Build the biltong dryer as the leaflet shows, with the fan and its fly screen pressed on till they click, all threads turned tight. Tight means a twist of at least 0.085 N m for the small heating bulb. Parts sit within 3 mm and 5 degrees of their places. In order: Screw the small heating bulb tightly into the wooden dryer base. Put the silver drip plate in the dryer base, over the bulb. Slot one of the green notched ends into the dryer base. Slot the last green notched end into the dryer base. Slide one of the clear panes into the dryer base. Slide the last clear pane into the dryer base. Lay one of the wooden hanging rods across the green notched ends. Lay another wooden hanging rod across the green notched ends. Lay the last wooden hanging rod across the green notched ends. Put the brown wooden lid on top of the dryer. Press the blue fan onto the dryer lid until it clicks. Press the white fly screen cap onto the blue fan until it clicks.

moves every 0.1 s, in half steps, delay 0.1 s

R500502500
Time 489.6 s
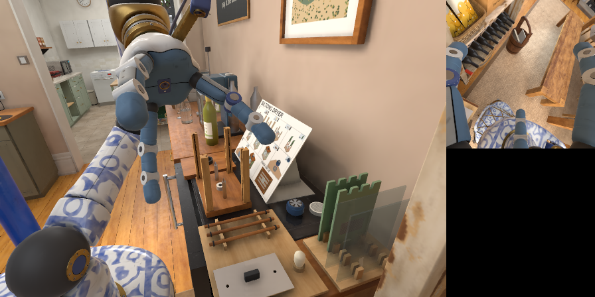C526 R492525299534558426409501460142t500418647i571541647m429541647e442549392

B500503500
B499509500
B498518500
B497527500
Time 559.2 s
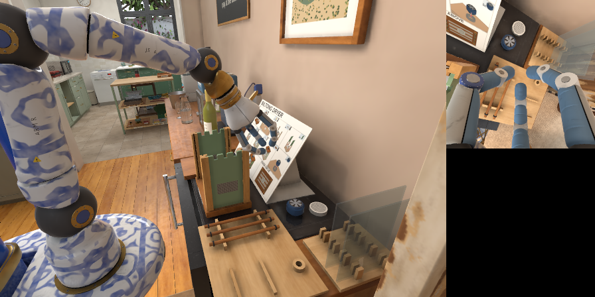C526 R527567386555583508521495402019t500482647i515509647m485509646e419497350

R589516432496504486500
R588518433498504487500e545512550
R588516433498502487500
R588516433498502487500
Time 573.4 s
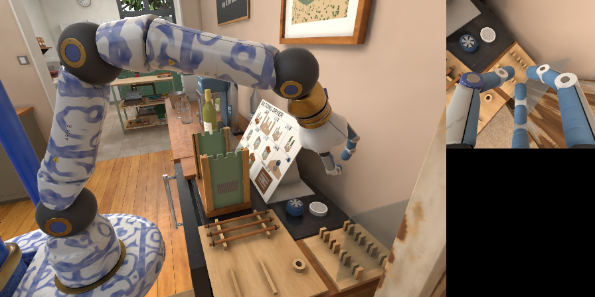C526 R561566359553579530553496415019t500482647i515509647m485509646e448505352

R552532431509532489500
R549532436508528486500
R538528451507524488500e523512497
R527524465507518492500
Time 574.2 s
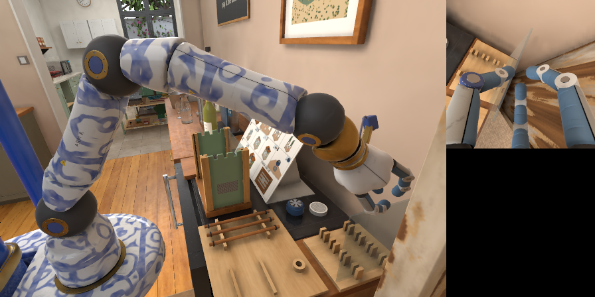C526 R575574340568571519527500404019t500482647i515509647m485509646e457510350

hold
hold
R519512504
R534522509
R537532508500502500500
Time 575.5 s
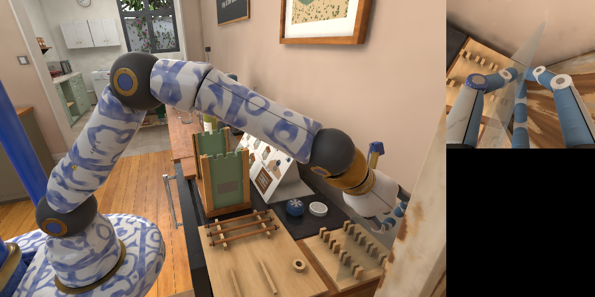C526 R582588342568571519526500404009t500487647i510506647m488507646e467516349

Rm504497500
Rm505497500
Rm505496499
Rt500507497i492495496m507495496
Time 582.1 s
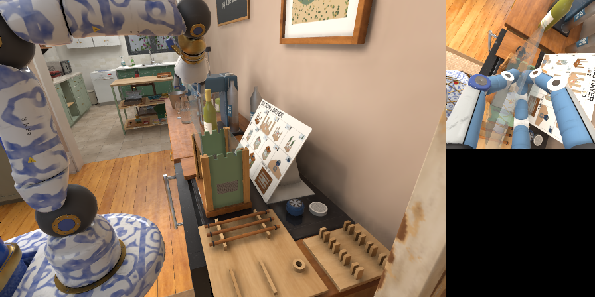C526 R475536425481572567597501526000t500491646i505504645m496504646e414496348

R501544498
R501562498
R501576498
R500586500
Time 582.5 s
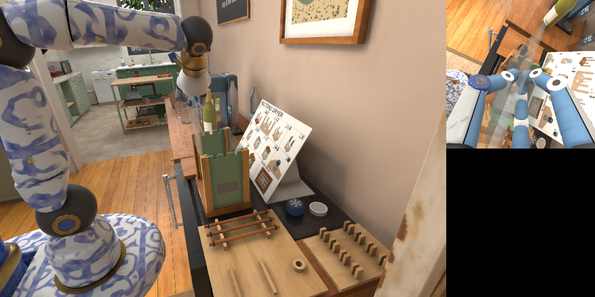C526 R475547425481572567597501526000t500491646i505504645m496504646e414496348

R500590500
R501590498
R501590498
R501588498
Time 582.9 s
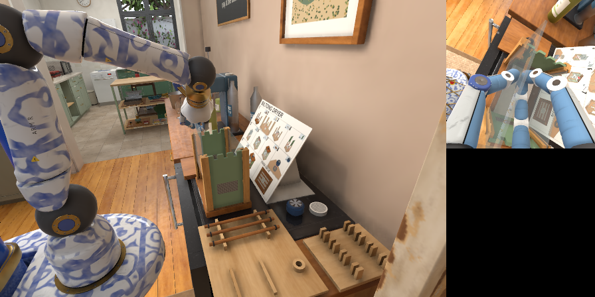C526 R475566425481572567597502526000t500491646i505504645m496504646e417497350

R501580498
R500560500
R500546500
R501534498
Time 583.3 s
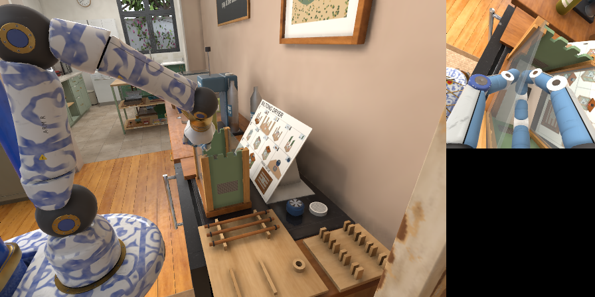C526 R475581425481572567597502526000t500491646i505504645m495504646e423497353

R501526498
R501514498
R501506498
hold
hold
R500506500
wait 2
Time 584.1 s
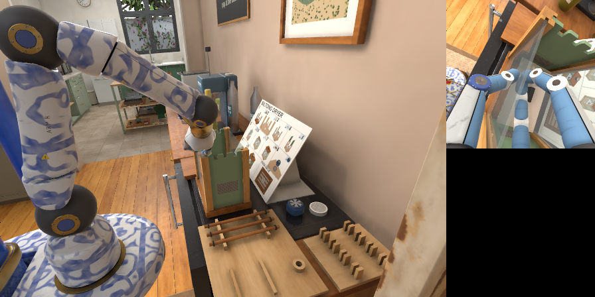C526 R475585425481572567597501525000t500490646i506504645m496504646e425498354

R500504500t500516491i481489486m518488486
R500502500t500499500i499500500m501500500
Ri501500500m499500500
Rt500499500i501500500m499500500
Rt500499499i501500499m499500499
Rt500498499i502501499m498501499
Rt500494500i506503500m493503500
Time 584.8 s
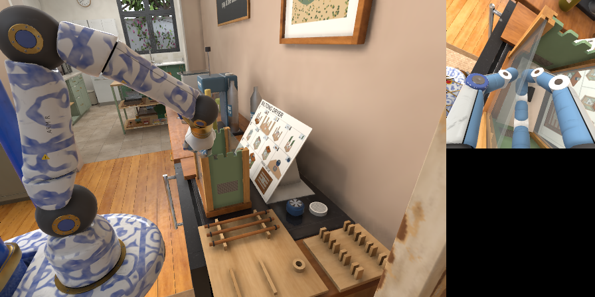C526 R475585425481572566597501526005t500487646i508506646m493506646e425498354

Rt500493500i506503501m492503501
Rt500496500i506502501
R500498500t500500501
R500476500
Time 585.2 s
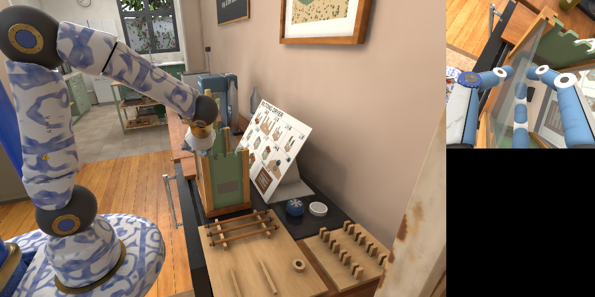C526 R475585425481572566597501526019t500481646i514508646m486509647e425498354

R501454498t500498500i503502500m496502500
R504450493496504502500
R509456484494508506500
R519462472489516507500
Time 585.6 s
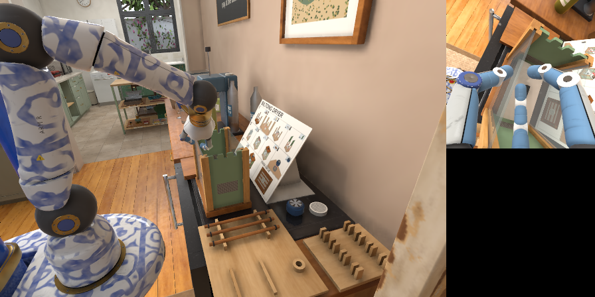C526 R476576424482573566597503523024t500480646i517510646m483510647e421497352

R529462459485524510500
R531466451482528510500
R533468448481528512500i501500500
R532474449481530512500
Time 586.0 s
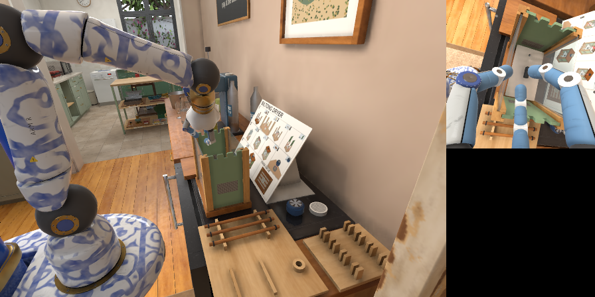C526 R482567414488579559599512505025t500479646i518510646m482511647e417497349

R531482451482532510500
R530494448483532509500
R528508449483532509500
R525526450483532509500
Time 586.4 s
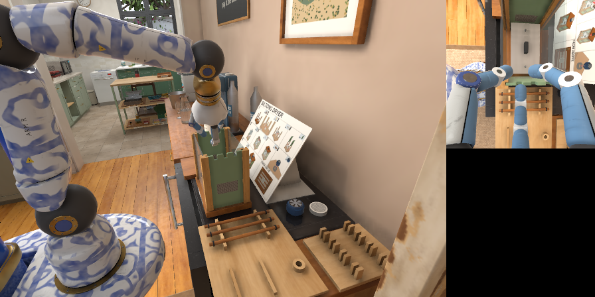C526 R489564403494586551596519480026t500479646i518510646m482511647e416497349

R523538449484532507500
R520546449484534504500
R520550454484534504500
R518554462486534504500
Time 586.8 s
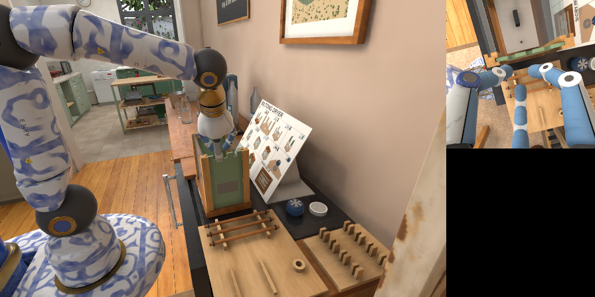C526 R494572392501591541587519454026t500479646i518510646m482511647e417497348

R516558465487536502500
R513560470487536502500
R512564475488536500500
R511568481488536500500
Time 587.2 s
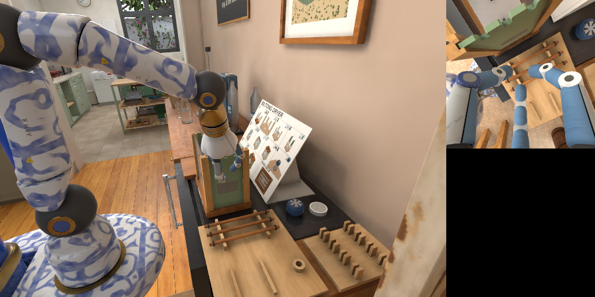C526 R497585385509595531571516431026t500479646i518510646m482511647e418497349

R508570486489536498500
R508572491490536497500
R506572494490536497500
R504570500493534496500
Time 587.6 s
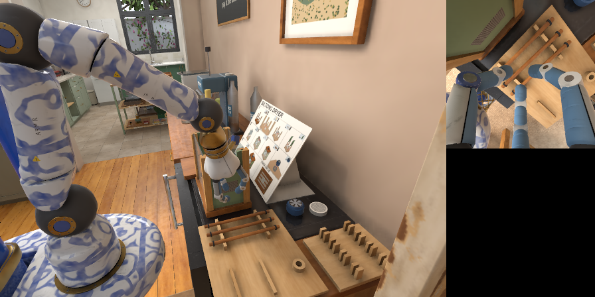C526 R499598382516596522552510415026t500479646i518510646m482511647e423497351

R504564505494532494500
R504554505494528494500
R501540505497520498500
R501524503498512499500
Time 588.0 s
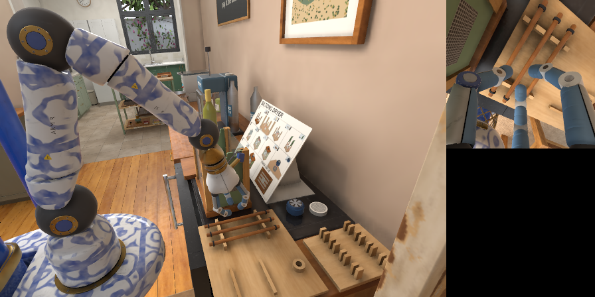C526 R501613382523597511529504404026t500479646i518510646m482511647e429498355

hold
hold
hold
hold
R504510505496500507500
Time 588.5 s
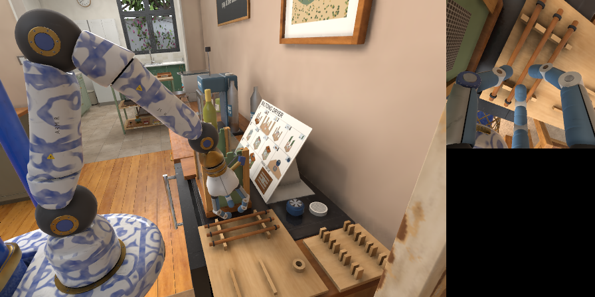C526 R501614382524597510526504404026t500479646i518510646m482511647e431499356

R508520510494500515500
R515530514492500521500
R514534515490500524500e557526538
R514536515490498524500e554528539
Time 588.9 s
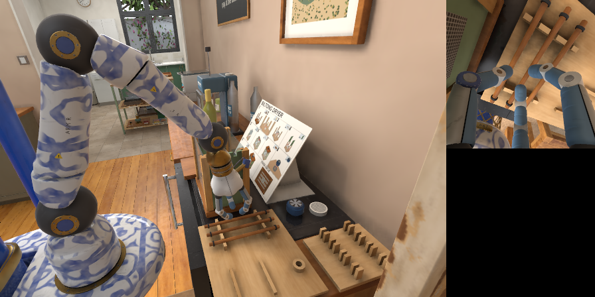C526 R502617383517598507526502403026t500479646i518510646m482511647e438501360

R511536513493498519500t500502500i498499500m503498500
R507538504497500510500t500504500i496498500m505497500
R502536501498500503500t500504500
R500524500t500504500i496498500m505497500
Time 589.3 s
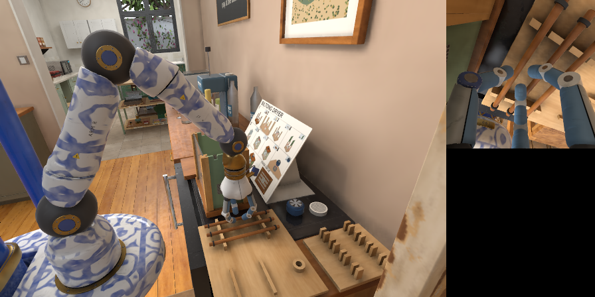C526 R504625386500600500526500403022t500481646i517509646m484509647e449508367

Rt500504500i496498500m505497500
Rt500499500i496498500m505497499
Rt500499500i496498500m500500499
Ri496497500
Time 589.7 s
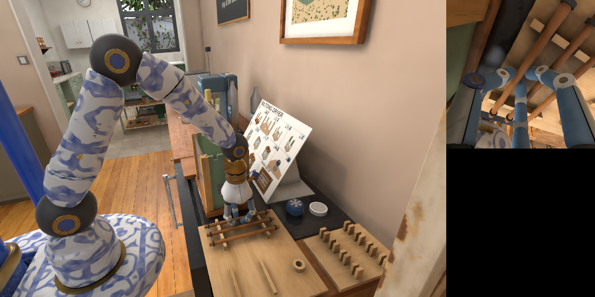C526 R504628386500600500526500404014t500483647i513508647m489507647e451509368

Ri496497500
Ri499499499
Rt500505498i496497497m504497498
Rt500506497i494496496m507496497
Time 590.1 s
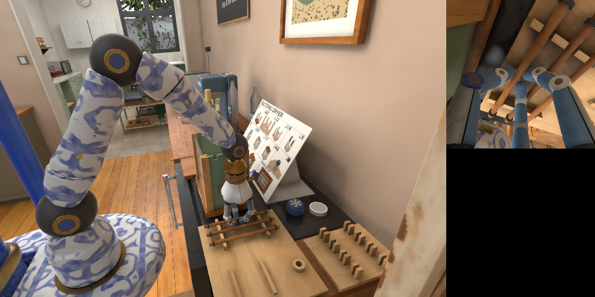C526 R504628386500600500526500404013t500482647i510506647m488508646e451509368

hold
Ri496496498m503497499
Rt500505498i498496498m501497499
R500500500
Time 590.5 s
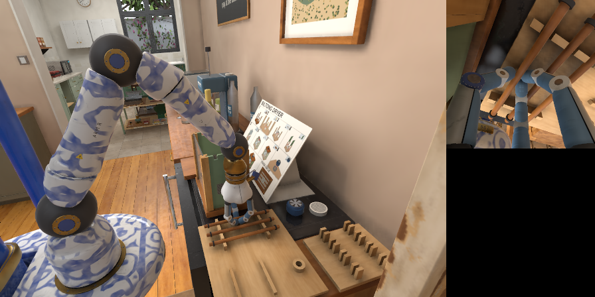C526 R504628386500600500526500404007t500484646i507506645m492506645e451509368

R500490500
R500476500
R502464497
R508454495500496500500
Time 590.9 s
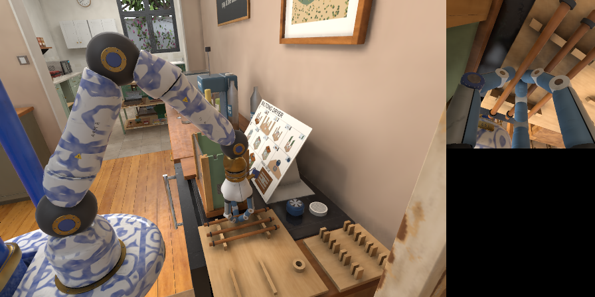C526 R504625386500600500526500404007t500483646i507505645m492506645e449508367

R520446486502484501500
R532442477503474502500i499495499
R537436473503468502500
R538432476503464502500
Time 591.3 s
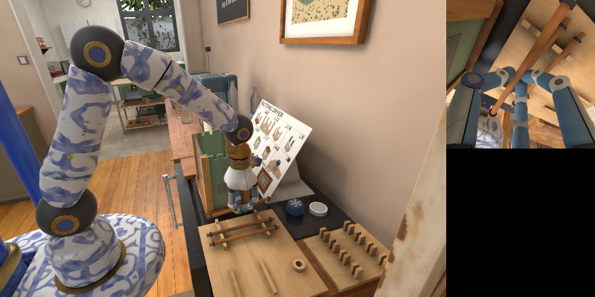C526 R508614383499600502536502407007t500483646i507505645m492506645e446505363

R533430483503464502500
R527430490503464502500
R518430501503464499500
R510430511501464498500m500497499
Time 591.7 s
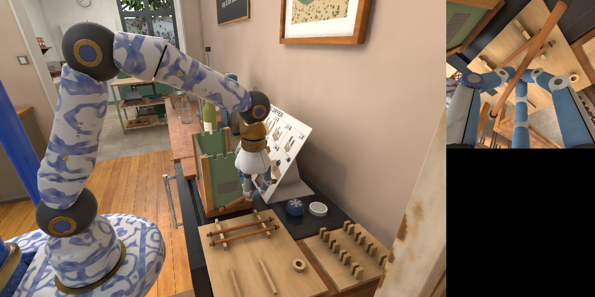C526 R515598379497600504560505420008t500483646i507505646m492506645e445504359

R501430522499464497500
R493432531499462497500
R486436540499464497500
R482440550499464497500
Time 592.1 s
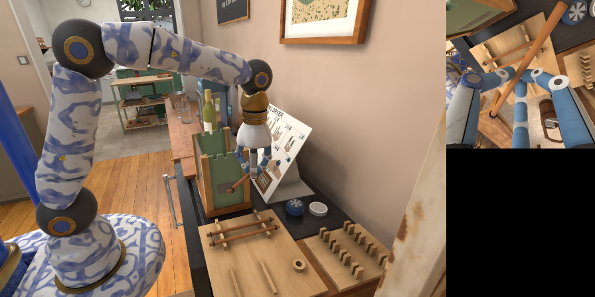C526 R516582384498600504580504440008t500483646i507505646m492506645e442503358

R481448556499464497500
R478458561498464499500
R478468566500464500500m499497500
R479480571500464500500
